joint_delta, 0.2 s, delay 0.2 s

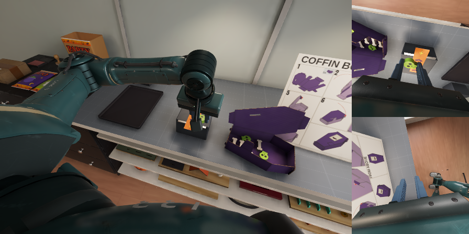R joints 98 49 -89 87 86 -106 -67, 507 -325 1014, -3 -20 -98, -97 -22 7, 24. L joints 78 45 -75 124 66 -97 83, 434 155 963, 36 4 -93, -14 99 -1, 33. Torso joints 372. Base. Head 31 45. Camera 99 43 1303, 61 37 -70, 52 -85 0

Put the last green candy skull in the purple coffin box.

R498500499500499503500500 L516286462335463498523494 T502 B500500500
